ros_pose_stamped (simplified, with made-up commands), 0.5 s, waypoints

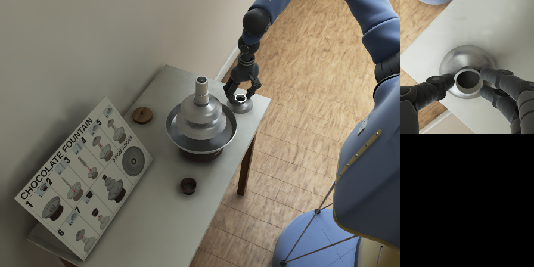R 576 -266 43, 1 0 -100, 78 63 1, 37, tips 0 -30 176, 15 29 177, -15 30 178. Base. Camera 383 846 1169, 20 -60 -77, -95 -32 1
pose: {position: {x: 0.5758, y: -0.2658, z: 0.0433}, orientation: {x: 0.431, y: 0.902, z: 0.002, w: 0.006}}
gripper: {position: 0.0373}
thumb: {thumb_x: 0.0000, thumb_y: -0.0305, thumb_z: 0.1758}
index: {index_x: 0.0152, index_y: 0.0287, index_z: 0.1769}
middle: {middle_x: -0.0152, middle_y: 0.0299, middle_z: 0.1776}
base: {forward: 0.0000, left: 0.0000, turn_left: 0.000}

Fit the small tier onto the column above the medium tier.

pose: {position: {x: 0.5810, y: -0.2502, z: 0.1087}, orientation: {x: 0.431, y: 0.902, z: 0.000, w: 0.005}}
gripper: {position: 0.0223}
thumb: {thumb_x: 0.0000, thumb_y: -0.0173, thumb_z: 0.1717}
index: {index_x: 0.0152, index_y: 0.0203, index_z: 0.1749}
middle: {middle_x: -0.0152, middle_y: 0.0202, middle_z: 0.1750}
base: {forward: 0.0001, left: 0.0000, turn_left: 0.000}
